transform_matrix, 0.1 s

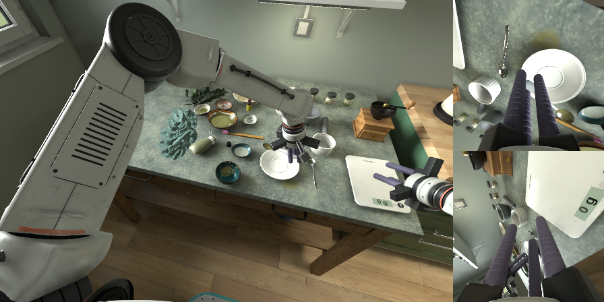R 603 -355 129, 75 26 -61, -19 -79 -58, 40. L 638 -95 76, 7 -25 -97, -57 78 -24, 18. Camera 131 18 650, 63 17 -76, 26 -96 0
right matrix: 0.629 -0.194 0.752 0.603 -0.554 -0.791 0.259 -0.355 0.545 -0.580 -0.605 0.129; gripper: 0.040
left matrix: -0.816 -0.573 0.067 0.638 -0.570 0.782 -0.252 -0.095 0.092 -0.244 -0.965 0.076; gripper: 0.018

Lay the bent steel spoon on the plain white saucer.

right matrix: 0.629 -0.194 0.753 0.603 -0.555 -0.791 0.259 -0.355 0.545 -0.581 -0.605 0.129
left matrix: -0.854 -0.519 0.041 0.613 -0.511 0.819 -0.261 -0.121 0.102 -0.244 -0.964 0.066; gripper: 0.014
